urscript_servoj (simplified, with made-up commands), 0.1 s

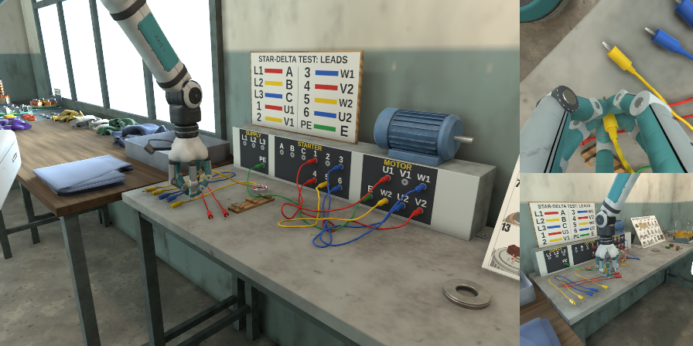R joints -30 41 103 0 36 16, 523 266 51, 0 0 -100, 97 24 0, 8, tips 0 -9 141, 11 -3 145, 10 10 143, -9 9 143, -9 -3 145. Torso joints 702. Camera 290 -667 403, 40 86 -31, 91 -42 -1
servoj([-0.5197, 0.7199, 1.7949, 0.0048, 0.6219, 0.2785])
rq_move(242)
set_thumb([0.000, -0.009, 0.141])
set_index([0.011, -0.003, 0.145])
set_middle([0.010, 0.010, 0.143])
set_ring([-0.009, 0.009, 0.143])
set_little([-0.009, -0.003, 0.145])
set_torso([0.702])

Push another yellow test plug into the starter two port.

servoj([-0.5183, 0.6901, 1.7911, 0.0044, 0.6569, 0.2777])
rq_move(255)
set_thumb([0.000, 0.003, 0.132])
set_index([-0.020, 0.007, 0.120])
set_middle([-0.008, -0.010, 0.123])
set_ring([0.009, -0.011, 0.123])
set_little([0.021, 0.007, 0.119])
